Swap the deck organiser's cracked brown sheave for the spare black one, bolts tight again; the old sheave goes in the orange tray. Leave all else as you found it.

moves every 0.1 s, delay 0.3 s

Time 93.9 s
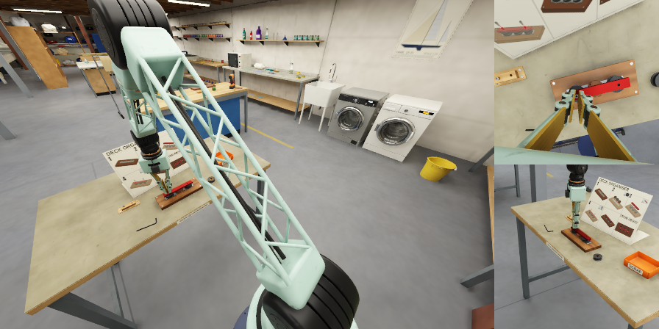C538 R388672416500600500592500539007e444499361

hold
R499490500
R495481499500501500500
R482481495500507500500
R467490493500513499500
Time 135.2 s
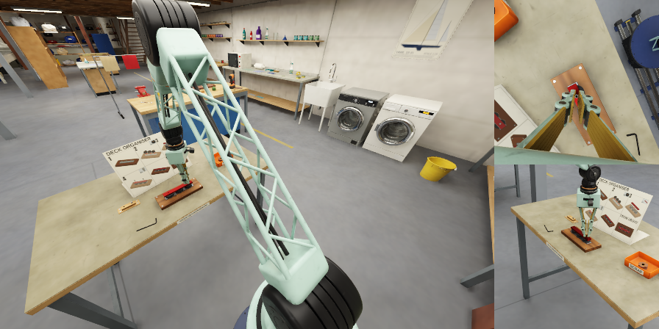C538 R410672435500600500504500400007e457499373

R500501500499540500500
R500501500499540500500
R500501500500540500500
R500501500501540500500
R500501500500540500500
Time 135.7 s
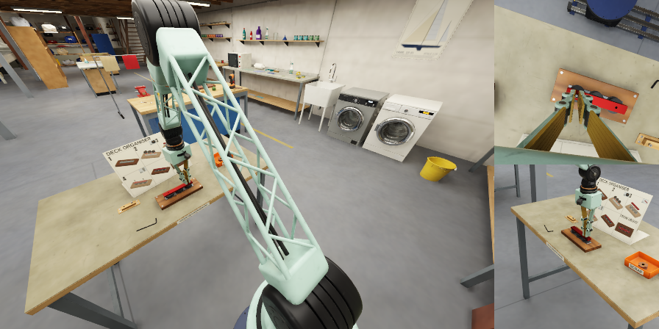C538 R410672435500600500433500426007e457499373

R500501501499540500500
R500501501499540500500
R500501500500540500500
R500501500501540500500
R500501500500540500500
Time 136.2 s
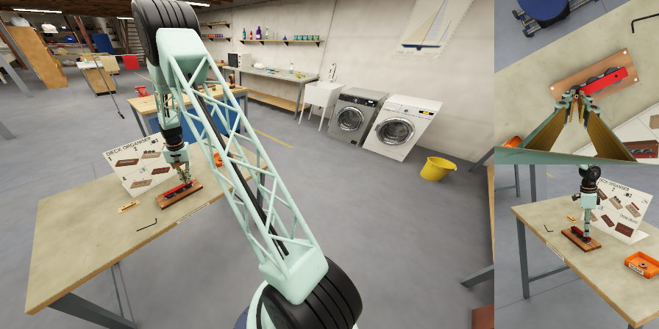C538 R410672435500600500400500494007e457499373

R500501500500540500500
R501501501500541500500
R501501500500541500500
R501501500500540501500
R500501500500540500500
